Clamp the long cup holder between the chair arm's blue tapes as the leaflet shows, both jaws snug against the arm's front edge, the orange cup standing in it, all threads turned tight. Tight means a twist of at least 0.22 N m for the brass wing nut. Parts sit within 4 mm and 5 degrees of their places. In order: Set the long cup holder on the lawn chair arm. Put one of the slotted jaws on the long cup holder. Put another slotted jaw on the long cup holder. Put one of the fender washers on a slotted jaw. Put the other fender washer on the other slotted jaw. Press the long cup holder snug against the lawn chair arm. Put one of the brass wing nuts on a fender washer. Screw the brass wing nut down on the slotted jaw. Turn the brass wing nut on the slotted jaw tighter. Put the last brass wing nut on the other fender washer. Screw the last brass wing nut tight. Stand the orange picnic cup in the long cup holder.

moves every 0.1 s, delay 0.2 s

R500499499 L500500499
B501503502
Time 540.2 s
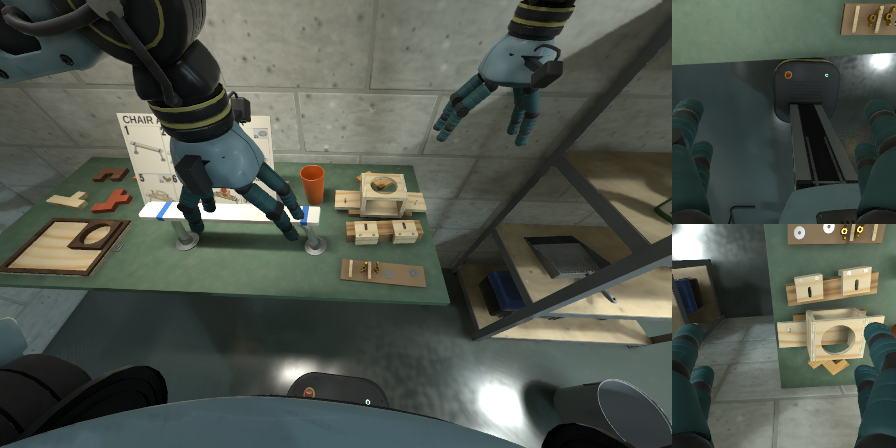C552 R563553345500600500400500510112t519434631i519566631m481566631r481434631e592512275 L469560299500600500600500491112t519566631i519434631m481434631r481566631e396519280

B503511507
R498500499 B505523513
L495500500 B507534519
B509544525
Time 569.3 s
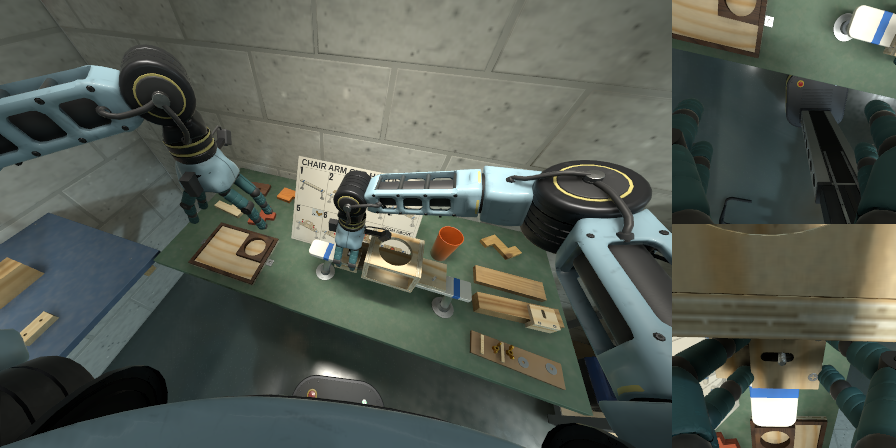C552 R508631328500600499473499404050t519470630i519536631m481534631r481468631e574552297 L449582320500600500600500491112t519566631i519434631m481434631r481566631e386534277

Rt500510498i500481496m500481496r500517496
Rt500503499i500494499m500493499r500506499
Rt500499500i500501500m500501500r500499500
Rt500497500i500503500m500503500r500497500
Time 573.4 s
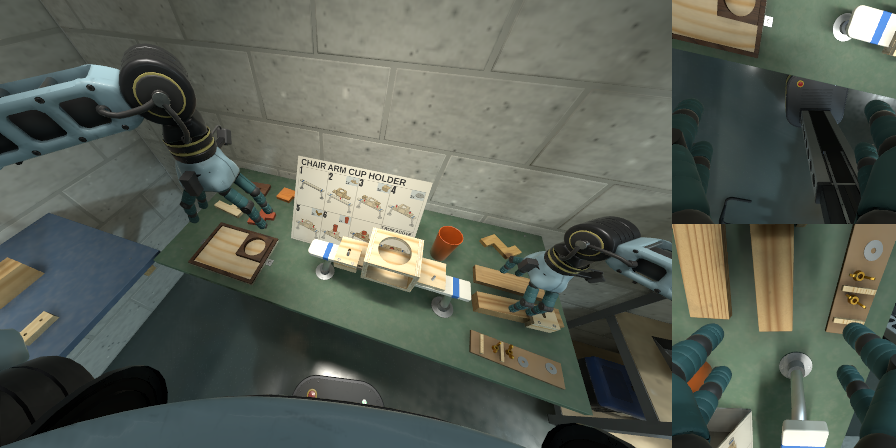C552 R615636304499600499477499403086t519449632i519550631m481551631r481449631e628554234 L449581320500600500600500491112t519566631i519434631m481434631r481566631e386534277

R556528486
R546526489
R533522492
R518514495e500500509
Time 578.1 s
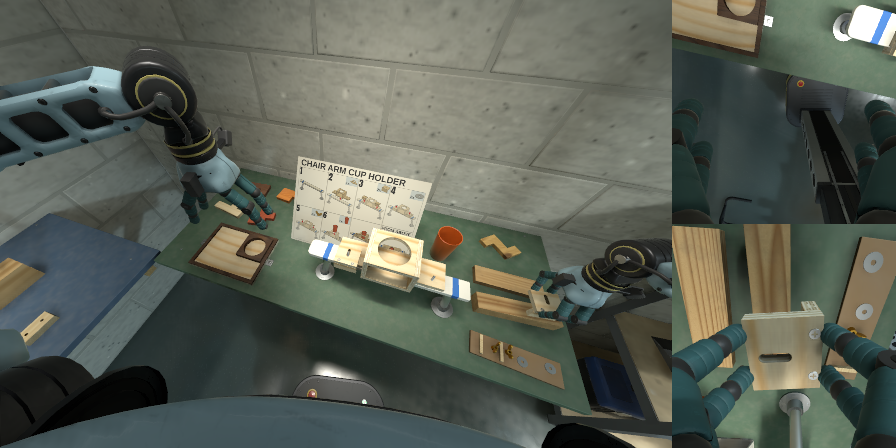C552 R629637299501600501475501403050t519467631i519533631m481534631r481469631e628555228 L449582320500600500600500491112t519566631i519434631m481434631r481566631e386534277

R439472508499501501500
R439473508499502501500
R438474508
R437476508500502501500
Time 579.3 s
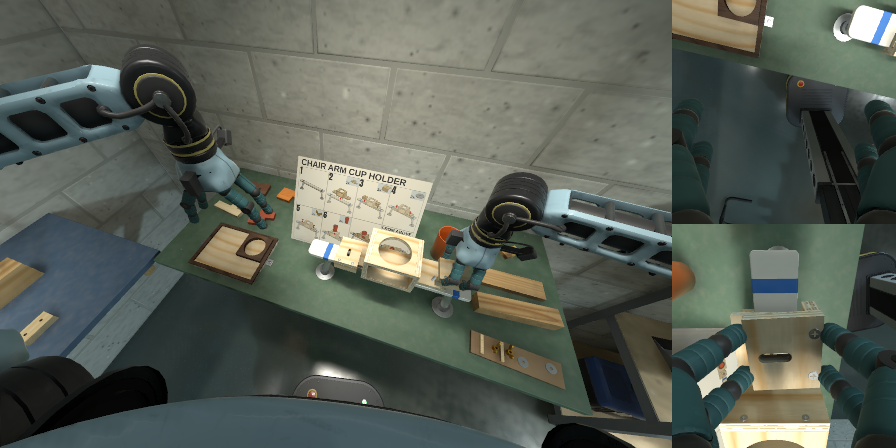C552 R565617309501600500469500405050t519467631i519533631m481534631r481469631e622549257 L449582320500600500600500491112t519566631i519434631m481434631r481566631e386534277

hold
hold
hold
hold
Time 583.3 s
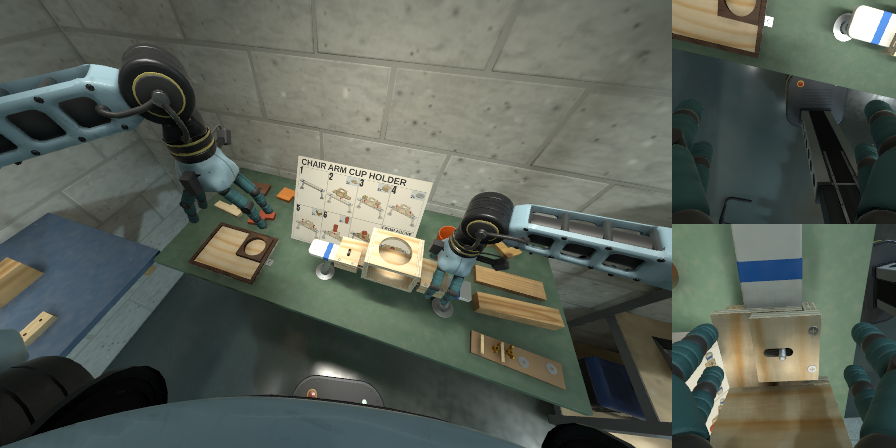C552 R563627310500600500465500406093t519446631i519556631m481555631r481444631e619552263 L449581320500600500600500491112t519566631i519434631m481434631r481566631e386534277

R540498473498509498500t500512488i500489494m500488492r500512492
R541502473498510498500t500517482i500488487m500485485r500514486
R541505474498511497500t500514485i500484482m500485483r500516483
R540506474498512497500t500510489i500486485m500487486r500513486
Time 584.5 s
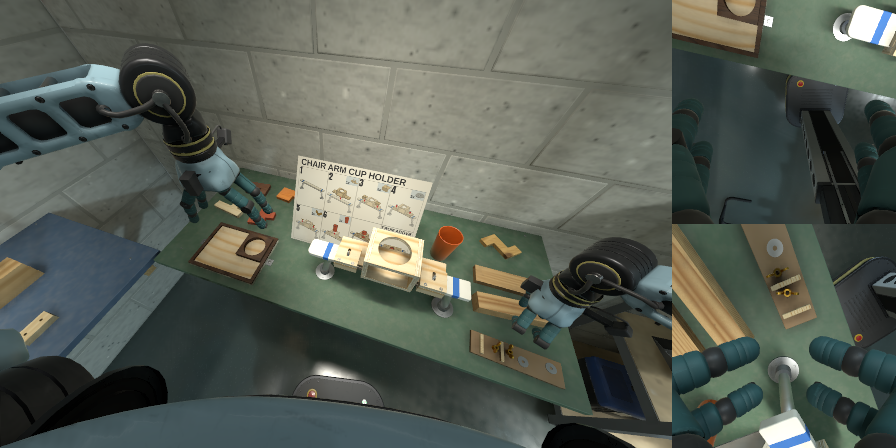C552 R605629284507599492430499429029t519478609i519523609m481523609r481477609e627554221 L449581320500600500600500491112t519566631i519434631m481434631r481566631e386534277

R532524475497513497500t500501500i500500501m500500501r500500501
R528529477497512497500
R523534480498512497500m500501501r500498501
R516539484498511498500m500501500
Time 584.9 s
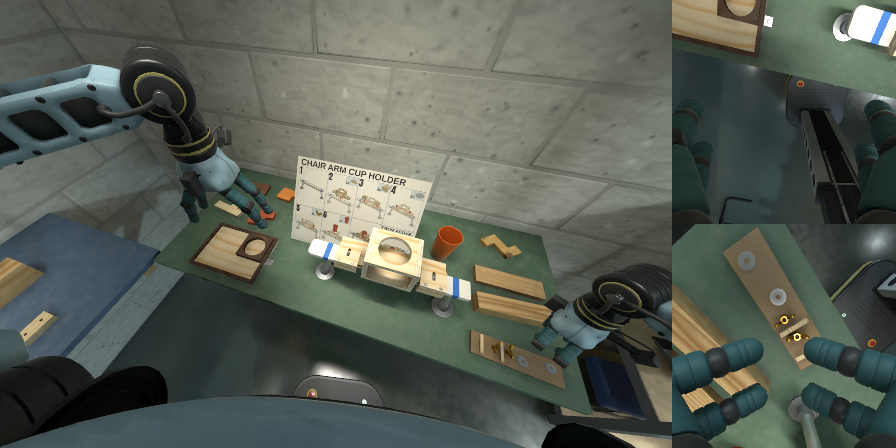C552 R617637276508599487419499441024t519480608i519520608m481520609r481480608e626555213 L449581320500600500600500491112t519566631i519434631m481434631r481566631e386534277

R510542487498510498500
R506544489498509498500
R504544490498508498500
R503541491499506499500
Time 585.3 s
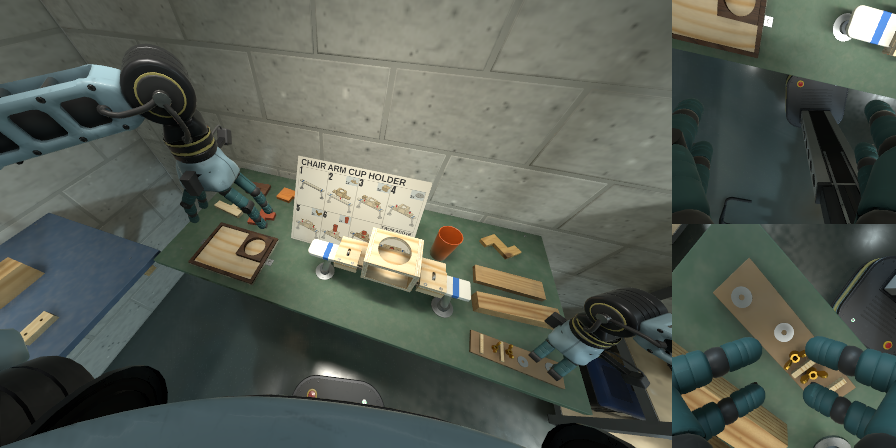C552 R623652270508598483412499453025t519479609i519521609m481521609r481479609e626555216 L449581320500600500600500491112t519566631i519434631m481434631r481566631e386534277

R502534492500504499500
R501521494
hold
hold
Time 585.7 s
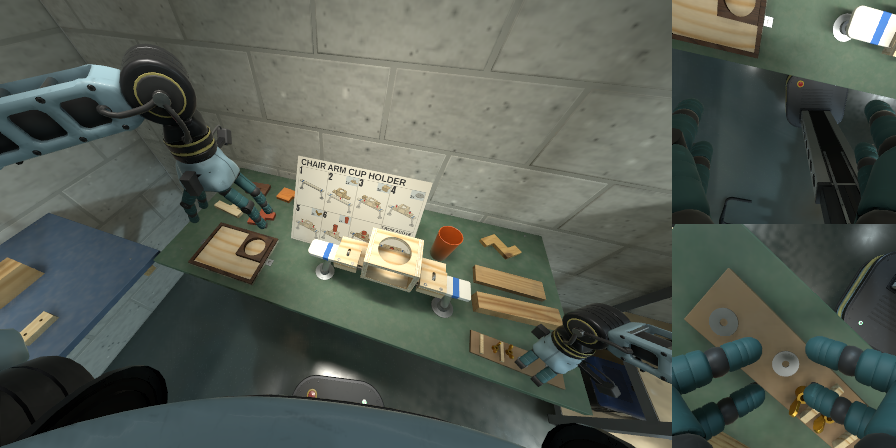C552 R624666267508598481409500459025t519479609i519521609m481521609r481479609e627557225 L449581320500600500600500491112t519566631i519434631m481434631r481566631e386534277

hold
hold
hold
hold
R499504499
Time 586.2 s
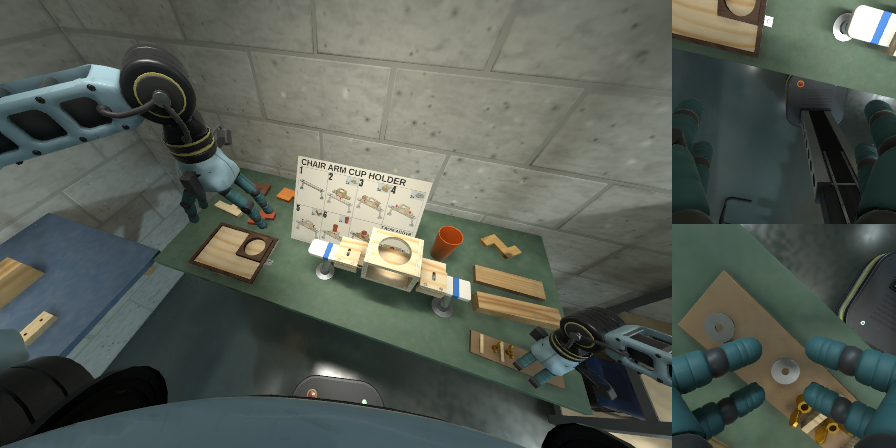C552 R625667267509598481409500460025t519479609i519521609m481521609r481479609e627557226 L449581320500600500600500491112t519566631i519434631m481434631r481566631e386534277

R499508498
R499510498
R499510498
R499511497
R499510497
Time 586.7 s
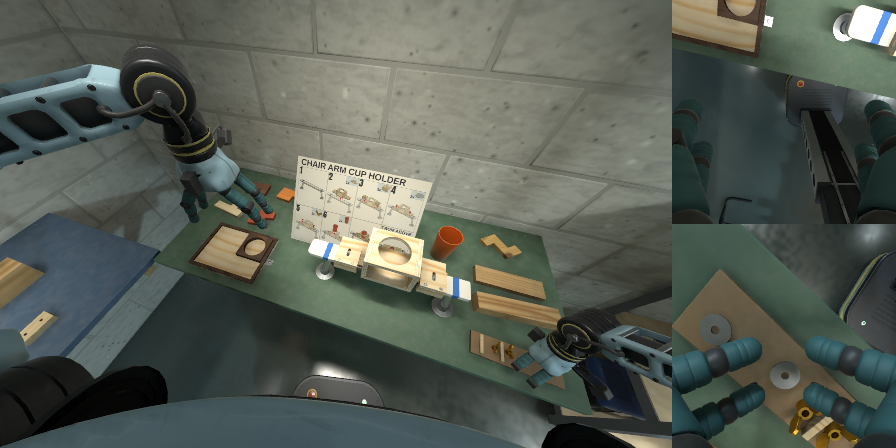C552 R625670267509598481409500460025t519479609i519521609m481521609r481479609e628557228 L449581320500600500600500491112t519566631i519434631m481434631r481566631e386534277

R499507497
hold
hold
R500501499
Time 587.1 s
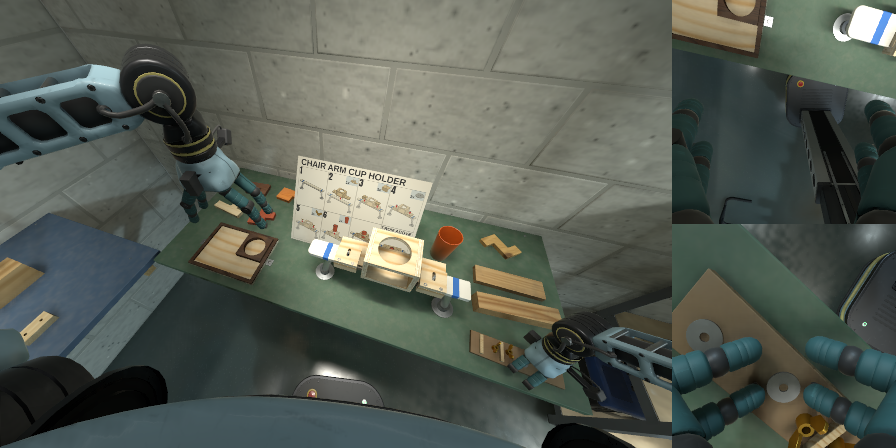C552 R624673266509598481409500459025t519479609i519521609m481521609r481479609e627558231 L449581320500600500600500491112t519566631i519434631m481434631r481566631e386534277

hold
Rt500505500i500495500m500496501r500504501
hold
Ri500495500m500496501r500504501
Rt500505501i500495500m500496501r500504501
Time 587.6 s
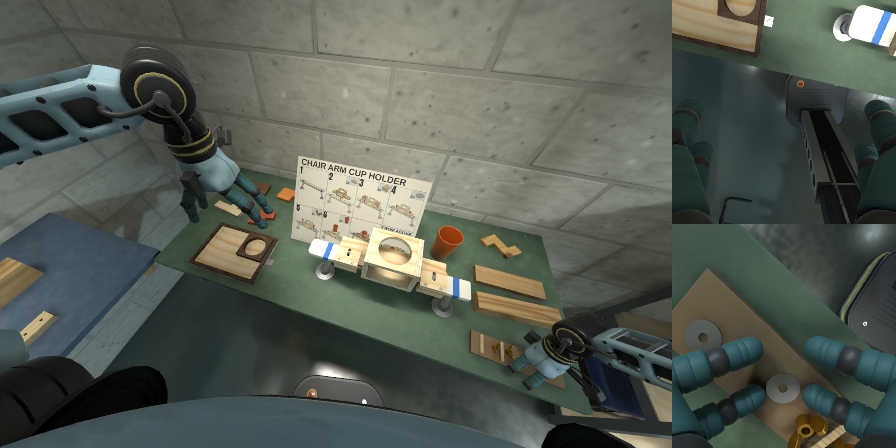C552 R625673266509598481409500459021t519481609i519519609m481519608r481480608e628558231 L449582320500600500600500491112t519566631i519434631m481434631r481566631e386534277

Rt500505501i500495500m500496501r500504501
Rt500505500i500495500m500496501r500504501
Rt500505500i500495500m500496501r500504501
Rt500505500i500495500m500501500r500499500
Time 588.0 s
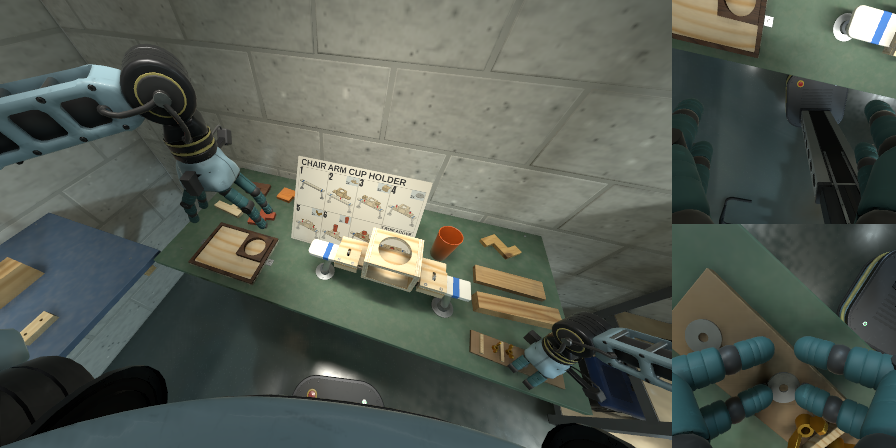C552 R625673266509598481409500459010t519488610i519513609m481515609r481485609e628558231 L449582320500600500600500491112t519566631i519434631m481434631r481566631e386534277

Rt500505500i500495500
Rt500505500i500495500m500501500
Rt500501499i500499499m500498500r500502500
Rt500501498i500498497m500495499r500505499
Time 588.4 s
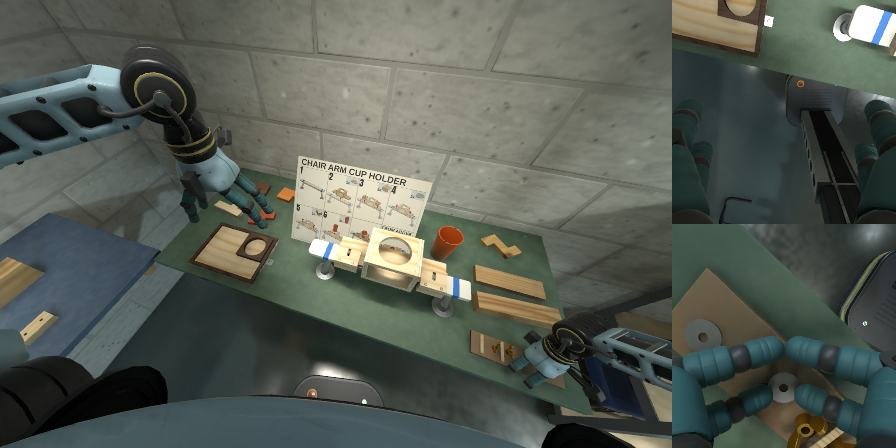C552 R625673266509598481409500459000t519493610i519508609m481515608r481484609e628558231 L449582320500600500600500491112t519566631i519434631m481434631r481566631e386534277

Rt500500498i500499497m500497499r500503499
Ri500499498
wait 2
R500497499
R500493499
R500490499
R499488499
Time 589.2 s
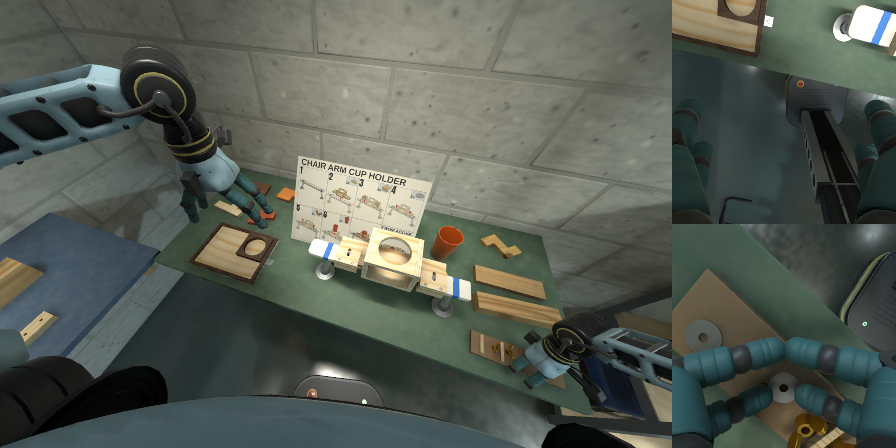C552 R624673266509598481409500459000t519494608i519507608m481515609r481485609e628558230 L449581320500600500600500491112t519566631i519434631m481434631r481566631e386534277

R499488499
R499488499
R499488499
R500489499
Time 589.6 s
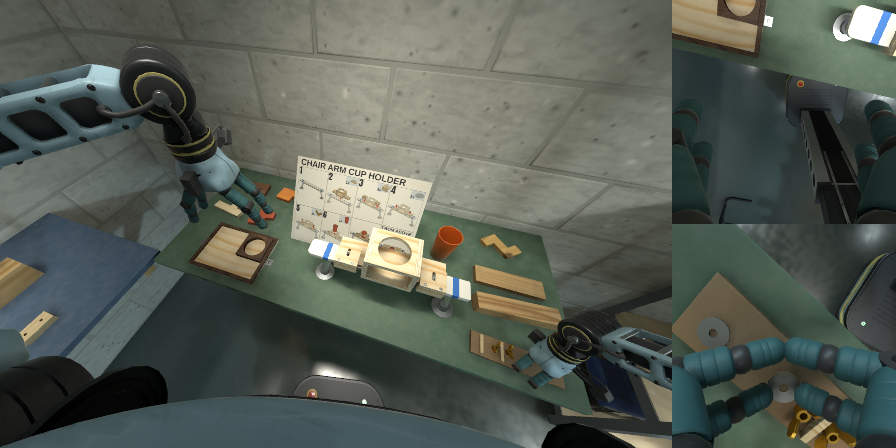C552 R624669266509598481409500459000t519494608i519507608m481515609r481485609e627557227 L449581320500600500600500491112t519566631i519434631m481434631r481566631e386534277

R499489499
R500489499
R499488499
R499489499
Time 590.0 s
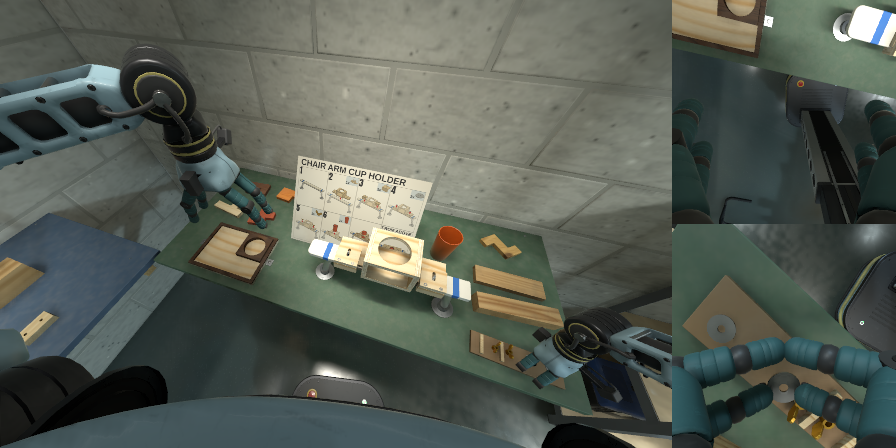C552 R624665266509598481409500460000t519494608i519507608m481515609r481485609e627556224 L449581320500600500600500491112t519566631i519434631m481434631r481566631e386534277

R500492499
hold
hold
hold
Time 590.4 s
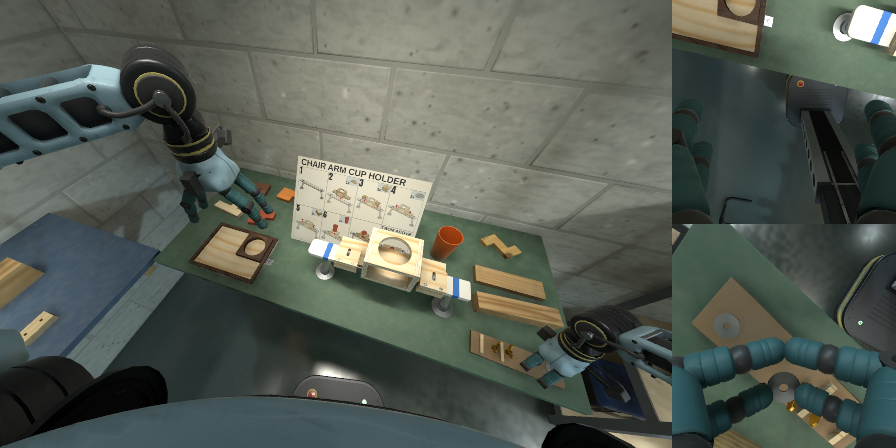C552 R624661266509598481409500459000t519494608i519507608m481515609r481485609e627555221 L449581320500600500600500491112t519566631i519434631m481434631r481566631e386534277

R498485502
R496469505500498500500
R495453508500496500500
R493445510500495500500
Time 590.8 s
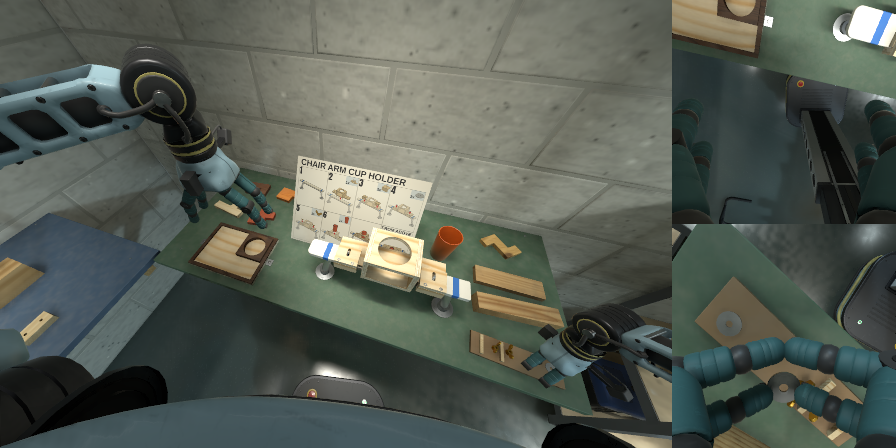C552 R624659266509598481409500459000t519494608i519507608m481515609r481485609e627555220 L449581320500600500600500491112t519566631i519434631m481434631r481566631e386534277

R487443514500493500500
R478446517499492500500
R468453521499491500500
R460459524499491500500
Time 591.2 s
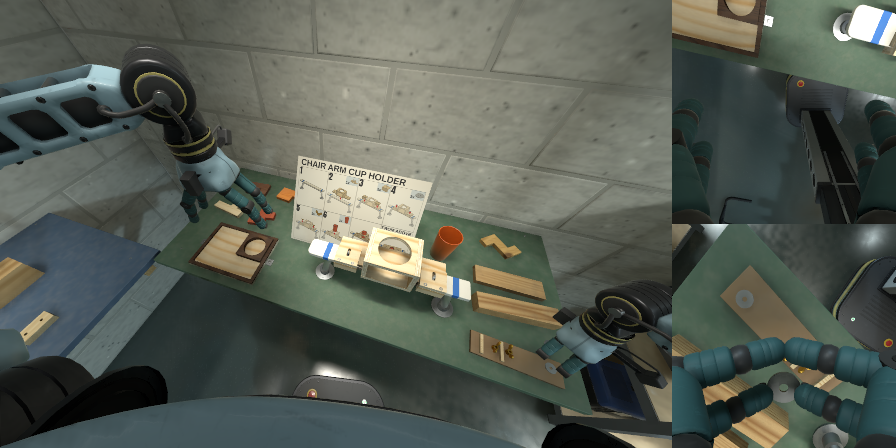C552 R621640271510598482412501453000t519494608i519507608m481515609r481485609e626553213 L449581320500600500600500491112t519566631i519434631m481434631r481566631e386534277

R454466526499490500500
R450471526499490501500
R447475527500489501500
R446478527500489501500m500499500r500501500
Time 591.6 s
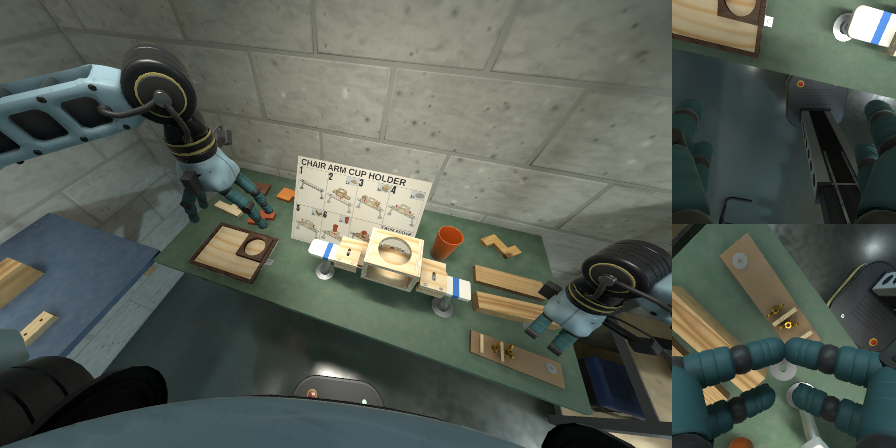C552 R607626280512598483418501443000t519494608i519507608m481513608r481487608e627553218 L449581320500600500600500491112t519566631i519434631m481434631r481566631e386534277

R445481527500489500500t500502501i500497501m500497502r500504502
R444483526500488500500m500497502
R444484526500488501500m500496501r500504501e488496563
R444485526500488501500i500497500m500495500r500505500
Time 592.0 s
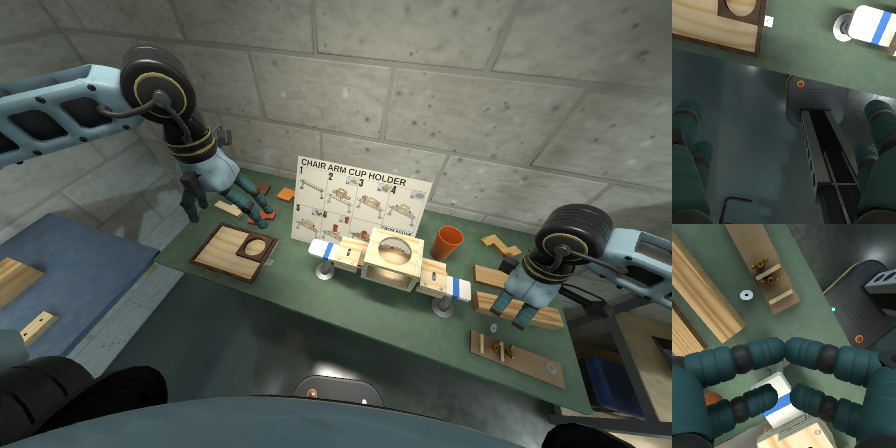C552 R588618290515598485426501433000t519494609i519507609m481511608r481489608e627554236 L449581320500600500600500491112t519566631i519434631m481434631r481566631e386534277

R444485527500488501500m500495500r500505500
R444485526500488501500t500502498i500497498m500499499r500501499
R444484527500488501500t500504498i500496497m500499498r500501498
R444485526501489501500m500499498r500501498
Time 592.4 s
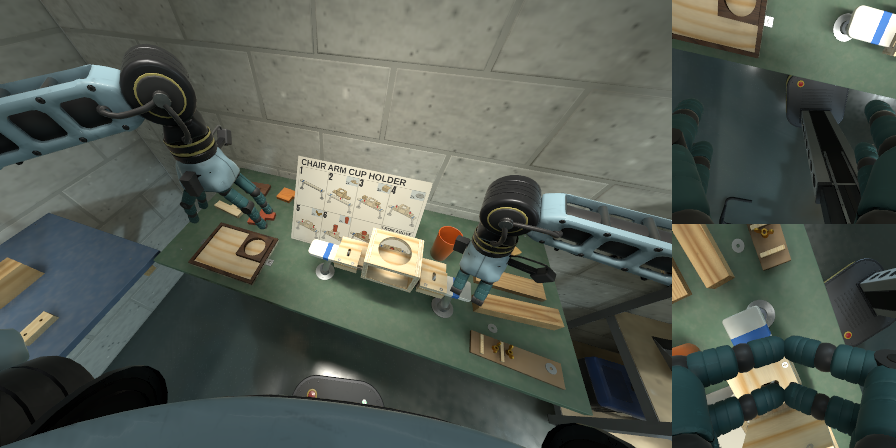C552 R568613299517598486437500422000t519494610i519507610m481507609r481493609e622552258 L449582320500600500600500491112t519566631i519434631m481434631r481566631e386534277

R444485527501489501500t500503498
R444486526501489501500t500502498e454490544
R444487527501489501500i500497497e451491540
R444490527501490501500
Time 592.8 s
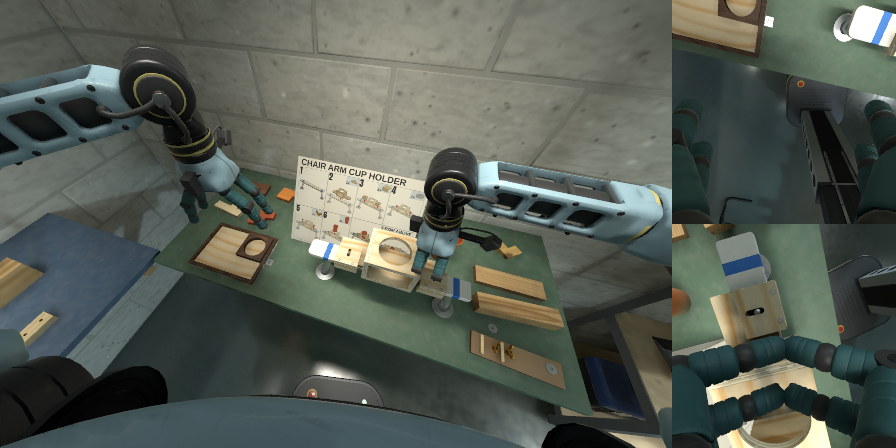C552 R549607309518598489448500414000t519495610i519507610m481507608r481493608e608551277 L449582320500600500600500491112t519566631i519434631m481434631r481566631e386534277

R444496527501491501500t500501498
R445505527501491501500
R450517525501492501500i500498498
R457529521501492501500
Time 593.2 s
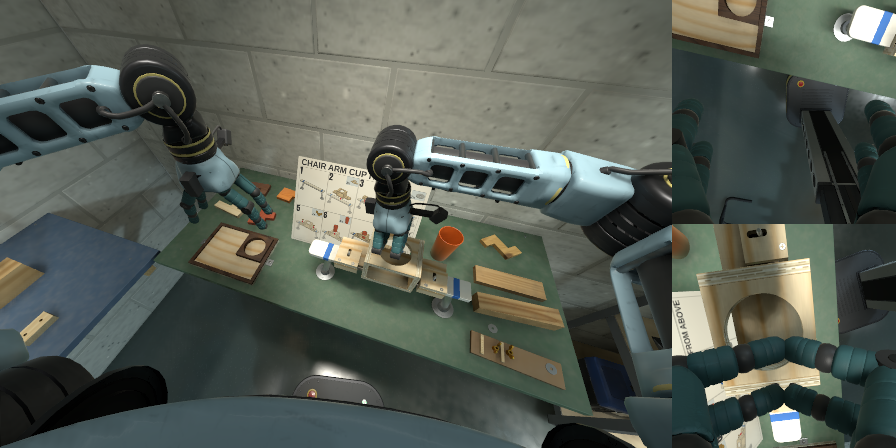C552 R529605319519598491459499409000t519494609i519507609m481507608r481493608e590548291 L449582320500600500600500491112t519566631i519434631m481434631r481566631e386534277

R470536514501494501500t500501499
R483537508502495501500
R494534504502497501500
R500529501
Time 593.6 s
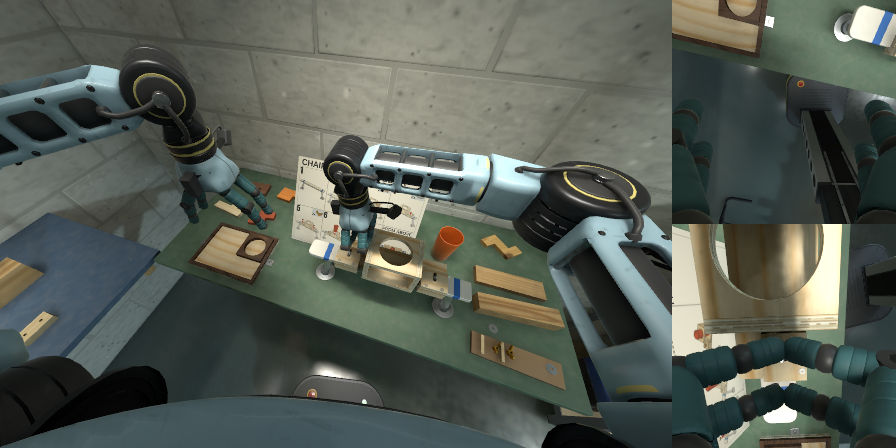C552 R514615326520598491467499406000t519494609i519507609m481507608r481493608e573553296 L449582320500600500600500491112t519566631i519434631m481434631r481566631e387534276

R502519499
R501509499
hold
Rt500501499
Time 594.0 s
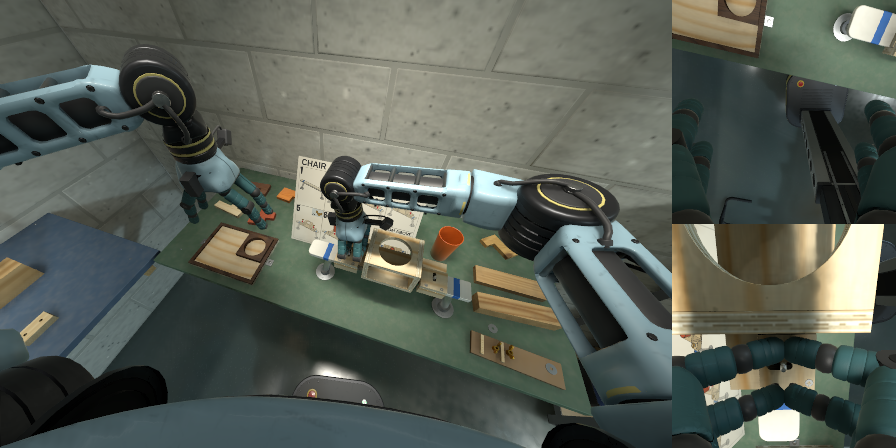C552 R513624326520598493469500405000t519494609i519507609m481507608r481493608e570557297 L449582320500600500600500491112t519566631i519434631m481434631r481566631e386534277

hold
Ri500499498
hold
R502499498
hold
R502499499i500498499
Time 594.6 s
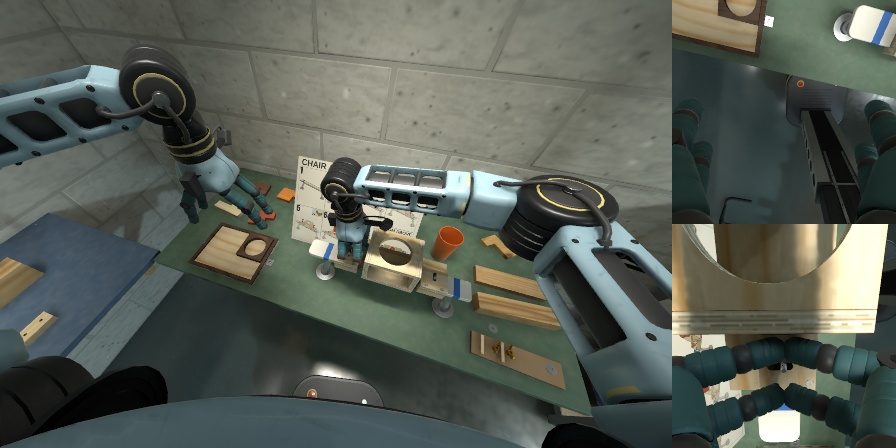C552 R513624327520598493469500405000t519494609i519507608m481507608r481493608e570558297 L449582320500600500600500491112t519566631i519434631m481434631r481566631e386534277

R502500499
hold
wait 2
R501487499t500498503i500501503m500501503r500499503
R502474498t500482515i500516515m500516515r500484515
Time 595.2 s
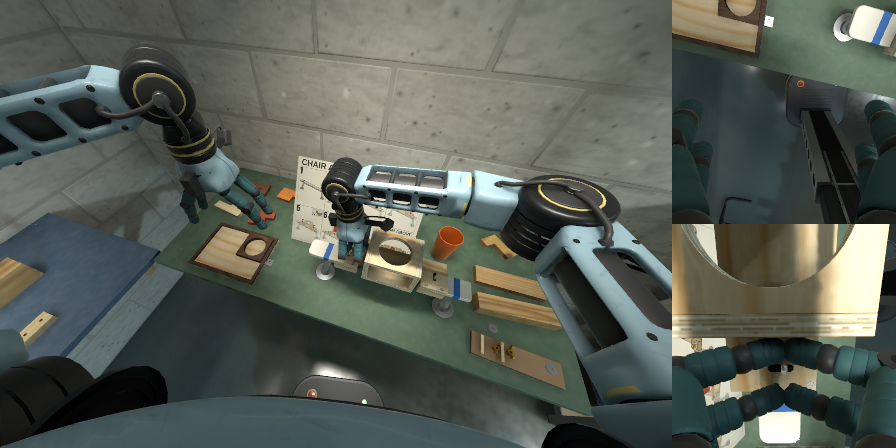C552 R514624327520598493469500405000t519494609i519507608m481507608r481493608e571558297 L449582320500600500600500491112t519566631i519434631m481434631r481566631e386534277

R513463493t500465521i500535521m500533521r500468521
R526461488499499500500t500458518i500539518m500537518r500463518
R542466482t500466509m500532511r500468511
R554474478499499501500i500520504r500480504
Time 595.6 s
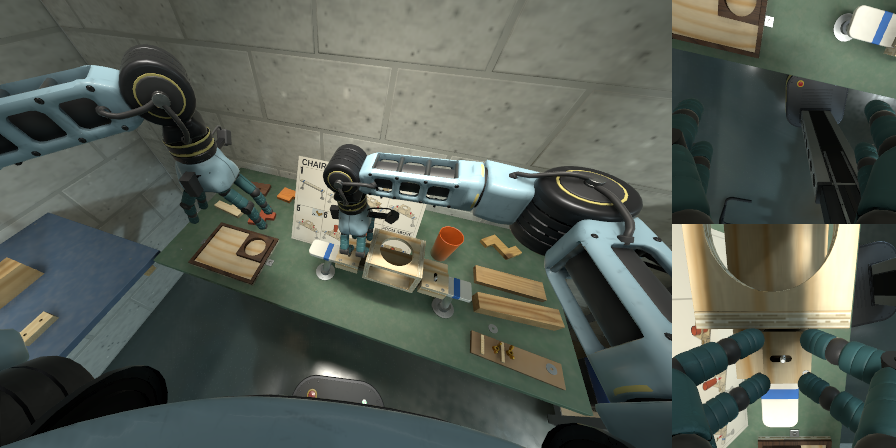C552 R516615325519598494469500405038t518472626i519526625m481525625r481475624e573554296 L449582320500600500600500491112t519566631i519434631m481434631r481566631e387534276

R560483475498499501500t500495500i500510501m500510501
R562489474498499501500t500501500
R562494474497499501500i500501500
R562497473
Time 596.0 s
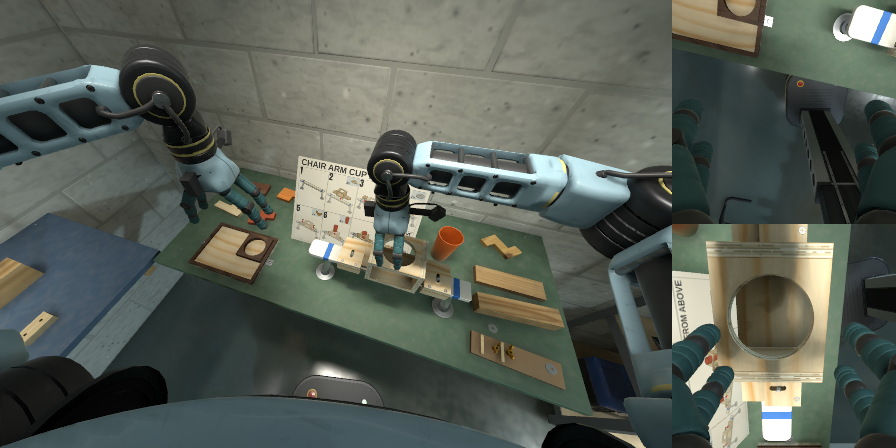C552 R534606319518598494471499404088t518447631i519551631m481549631r481450631e590550290 L449582320500600500600500491112t519566631i519434631m481434631r481566631e386534277

R562498473497500501500t500502500i500499500
R562499473497499501500t500501500
R562499474
R562500474497499500500
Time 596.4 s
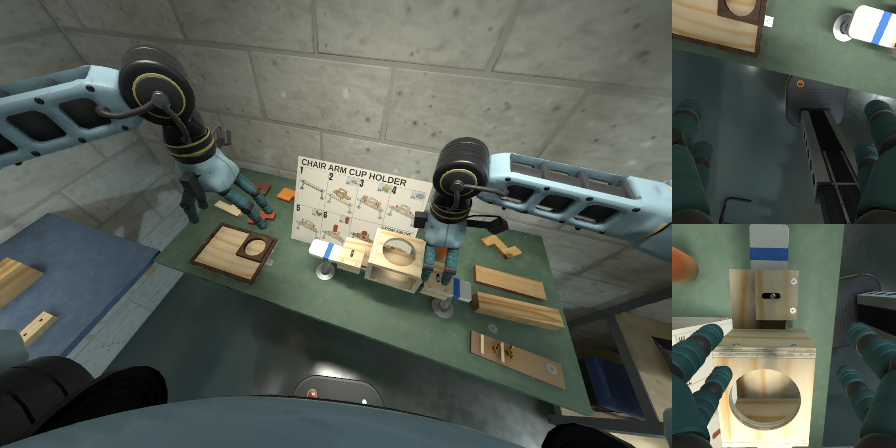C552 R556605310516598492471497404086t518449631i519551631m481550631r481450631e610550276 L449582320500600500600500491112t519566631i519434631m481434631r481566631e386534277

R562502473497499500500
R562505473497499501500
R561510473
R559515473498499501500
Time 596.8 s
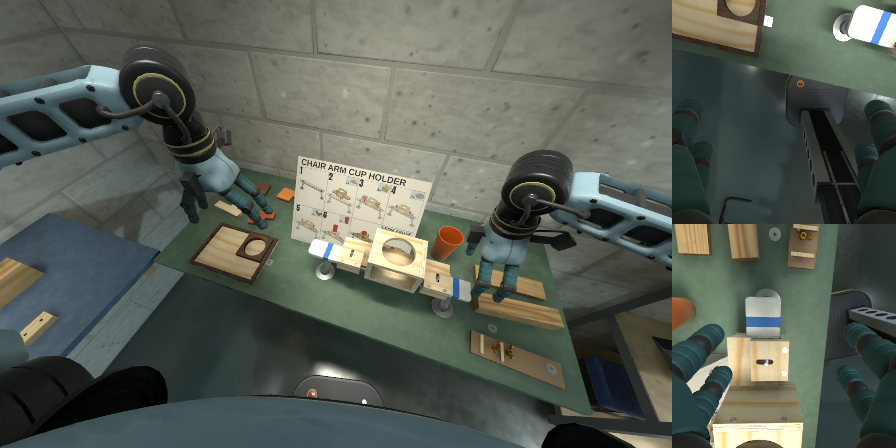C552 R577605301515598490473494404086t518449631i519551631m481550631r481450631e623551256 L449582320500600500600500491112t519566631i519434631m481434631r481566631e386534277

R556523473498499500500
R552531473497498500500
R544540475498499500500
R536548478498499501500
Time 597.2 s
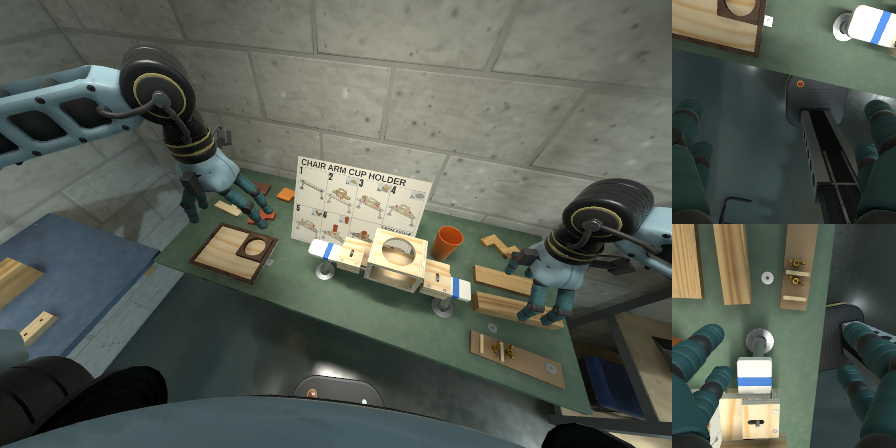C552 R598612292513598487474491404085t518449631i519551631m481550631r481450631e628552235 L449582320500600500600500491112t519566631i519434631m481434631r481566631e386534277

R526555481
R518560484499499501500
R512563486499499500500
R509564487499499500500
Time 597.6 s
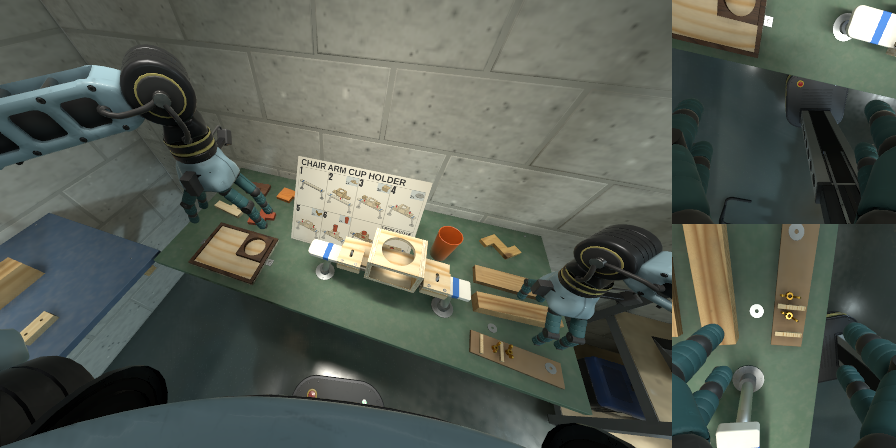C552 R610629285511598485475488404085t518449631i519551631m481551631r481449631e628553224 L449582320500600500600500491112t519566631i519434631m481434631r481566631e386534277

R507562488500499500500
R505557488500499501500
R504546490
R503534492
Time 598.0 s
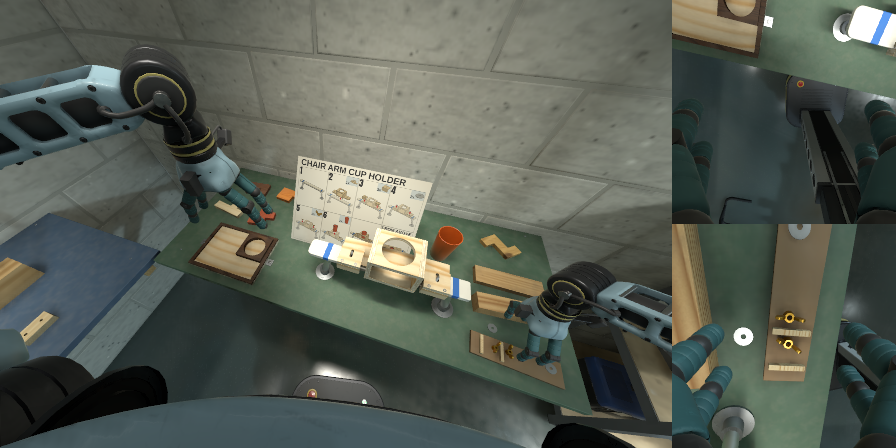C552 R614652281511598483476486404085t518449631i519551631m481551631r481449631e628556228 L449582320500600500600500491112t519566631i519434631m481434631r481566631e386534277

R502519495
R500508497
R500502498
hold
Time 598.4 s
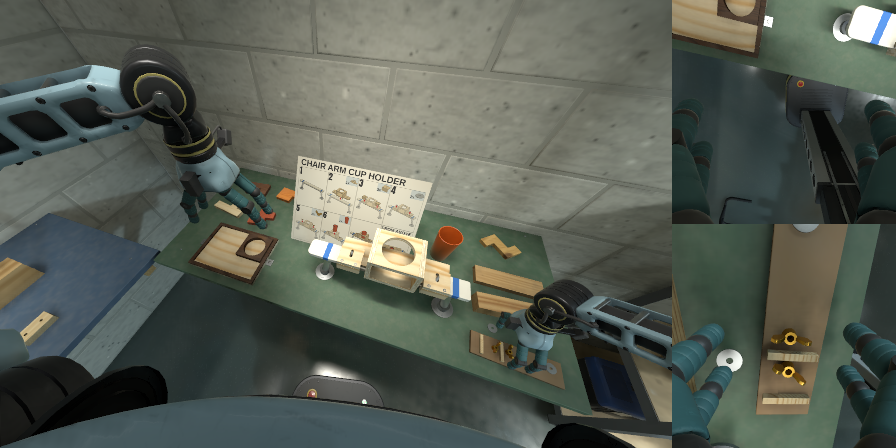C552 R615663279510598483477486404085t518449631i519551631m481551631r481449631e627559233 L449582320500600500600500491112t519566631i519434631m481434631r481566631e386534277

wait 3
R498499499
hold
R498499500
hold
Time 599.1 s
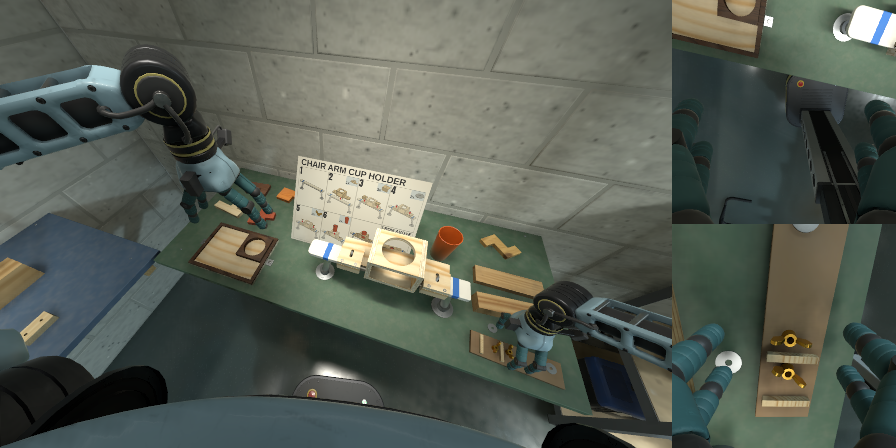C552 R615663279510598483477486404085t518449631i519551631m481551631r481449631e627559233 L449582320500600500600500491112t519566631i519434631m481434631r481566631e386534277

hold
hold
R499505499
R499510498
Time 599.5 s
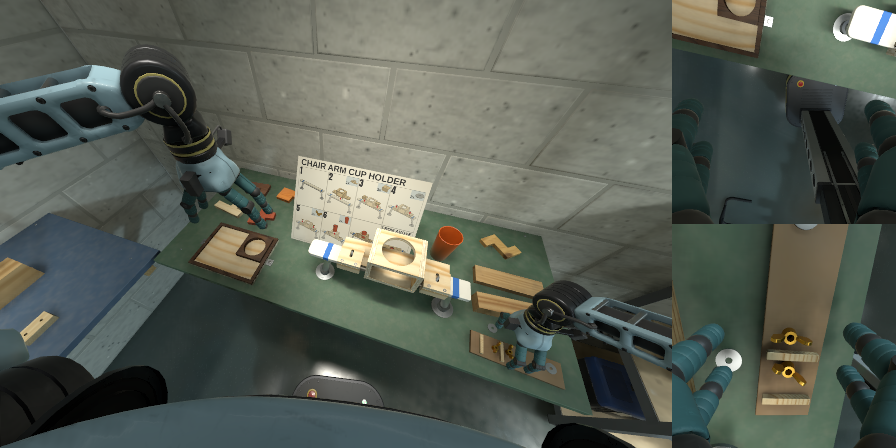C552 R615663279510598483477486404085t518449631i519551631m481551631r481449631e627559233 L449582320500600500600500491112t519566631i519434631m481434631r481566631e386534277

R499512498
R499510499
R499508499
R499507498
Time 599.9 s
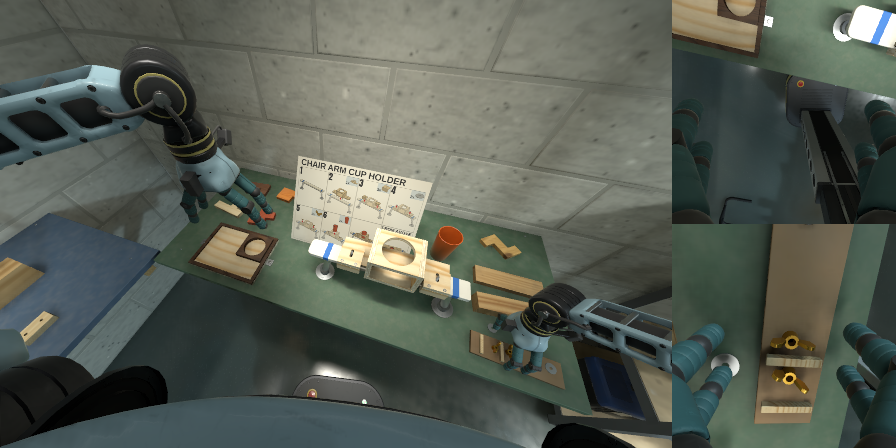C552 R614667279510598483477486404085t518449631i519551631m481551631r481449631e627560235 L449582320500600500600500491112t519566631i519434631m481434631r481566631e386534277

R499504496
R499502493
R498502492
R498501492
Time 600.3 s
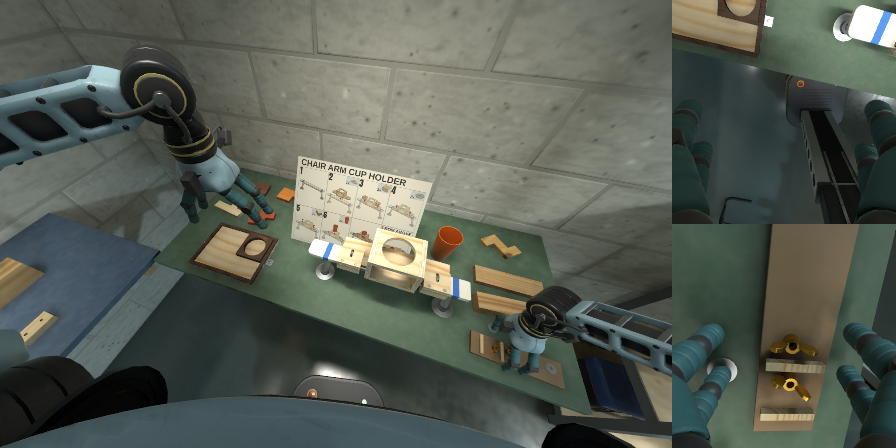C552 R614668279510598484477487404085t518449631i519551631m481551631r481448631e627561236 L449582320500600500600500491112t519566631i519434631m481434631r481566631e386534277

R499501491r500504501
R499500492
R499500493
Rr500504501
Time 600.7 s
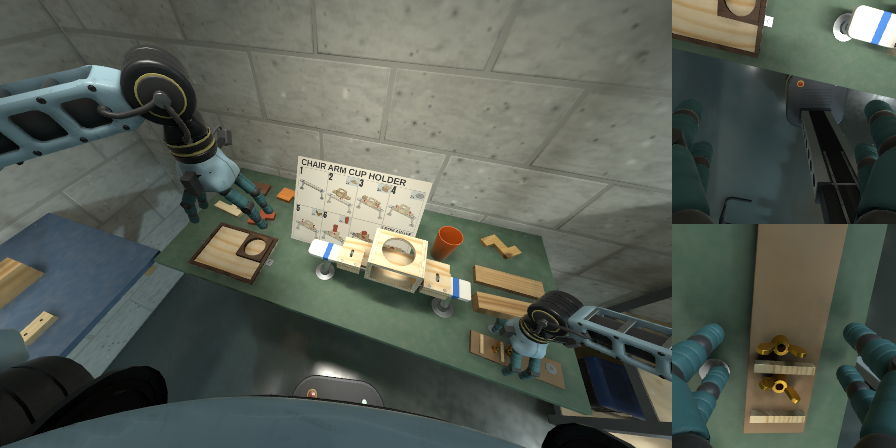C552 R614669276510598484477487404085t518449631i519551631m481551631r481447631e627561234 L449582320500600500600500491112t519566631i519434631m481434631r481566631e386534277

Rr500504501
Rr500505500
hold
hold
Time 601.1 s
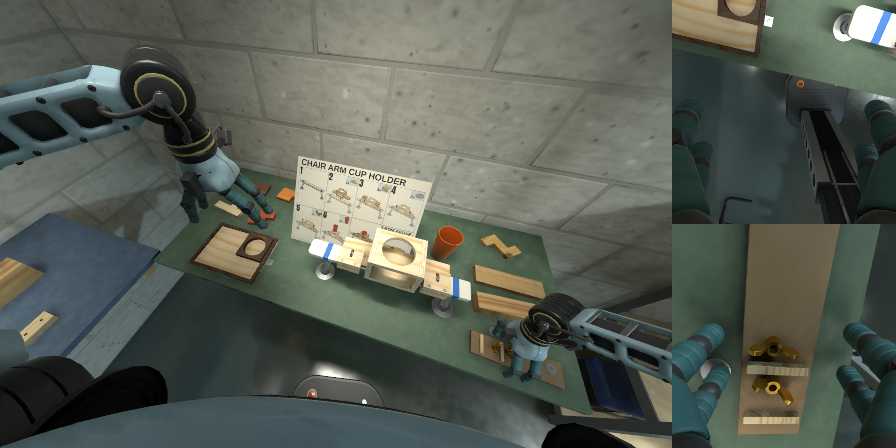C552 R614669275510598484477487404085t518449631i519551631m481551631r481448631e627560233 L449582320500600500600500491112t519566631i519434631m481434631r481566631e386534277

R500500497
R500500495r500502501
R500500494
R499500494
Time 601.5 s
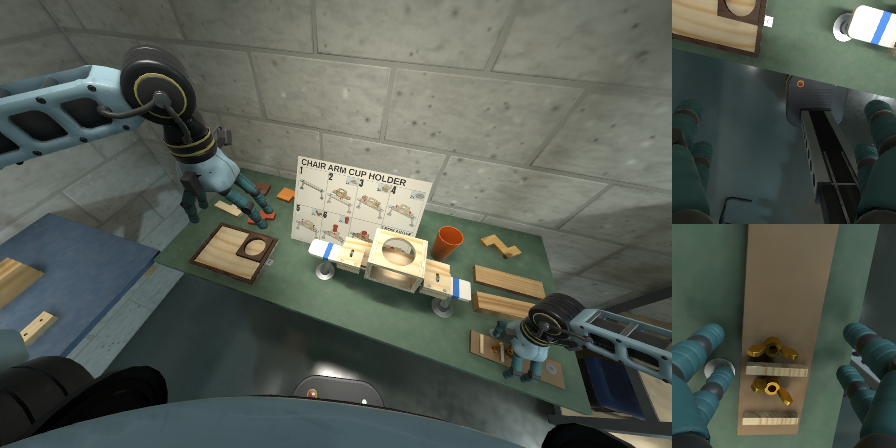C552 R614669275510598484477486404085t518449631i519551631m481551631r481451631e627560233 L449582320500600500600500491112t519566631i519434631m481434631r481566631e386534277

Rr500502501
R500501497
hold
hold
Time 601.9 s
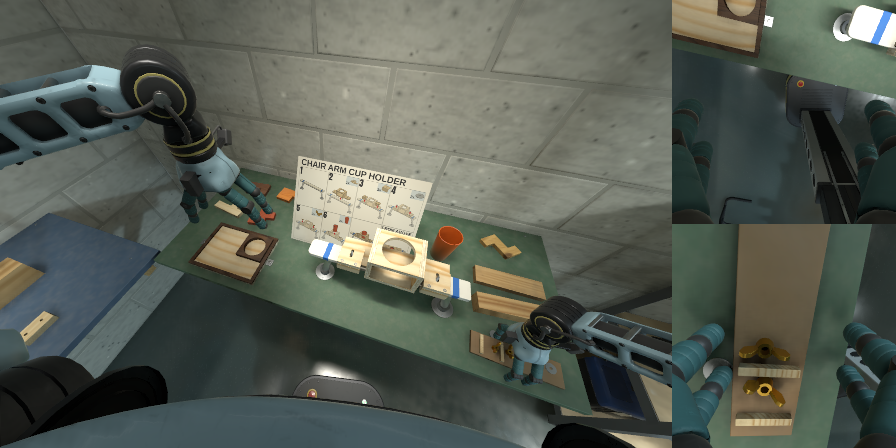C552 R614669273510598484477487404085t518449631i519551631m481551631r481450631e627560232 L449582320500600500600500491112t519566631i519434631m481434631r481566631e386534277

R499492500t500509496i500490493m500490493r500501500
R499484501t500511491i500488490m500487489r500499500
R498477503500501500500t500514487i500484486m500484486r500499500
R498476505500504500500t500516484i500484485m500484485
R498479507501512501500t500513487i500487488m500487488
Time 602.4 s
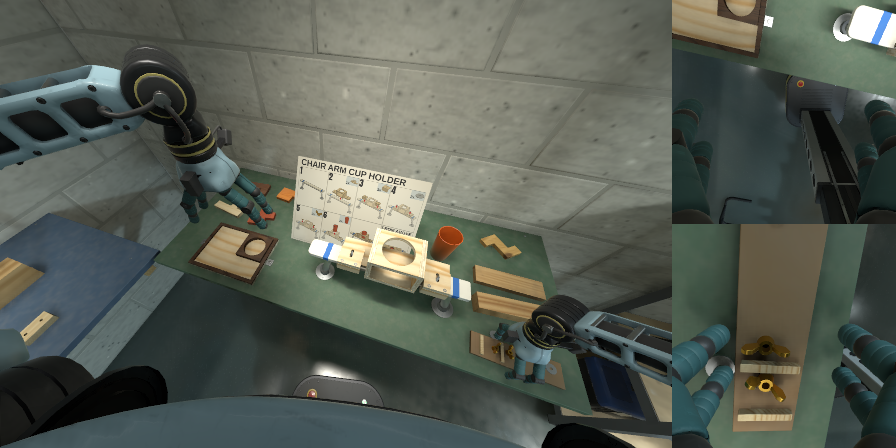C552 R613666273510598484477486404071t519456628i519543627m481543627r481450631e627559231 L449582320500600500600500491112t519566631i519434631m481434631r481566631e386534277

R499484510502520503500t500510491i500490491m500490491
R500490511503525504500t500508495i500492495m500492495
R500494512504527503500t500501500i500498499m500498499r500506500
R500497511505527503500t500502499i500496498m500497498r500513500
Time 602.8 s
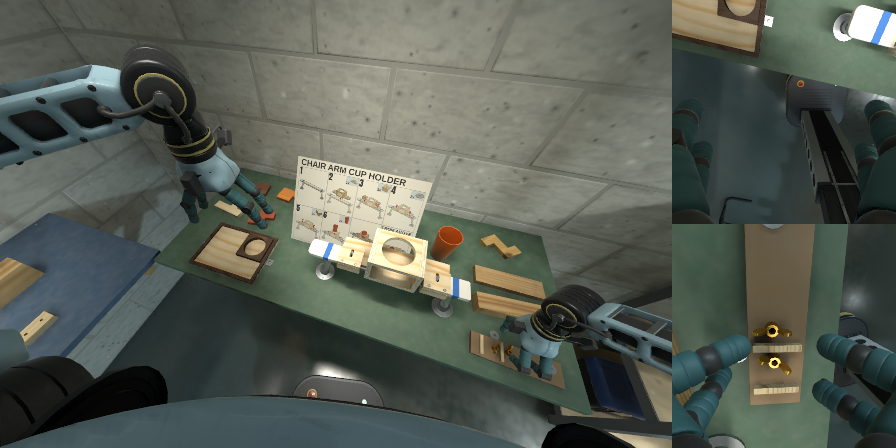C552 R613659276507598484465487407038t519473611i519527612m481527612r481449631e628557228 L449582320500600500600500491112t519566631i519434631m481434631r481566631e386534277

R500499511505527502500t500502499m500498499r500508496
R500501510505527502500t500502499r500512486
R500502509505527502500t500502500m500498500r500513482
R500502509506527501500t500501500i500499500r500512484
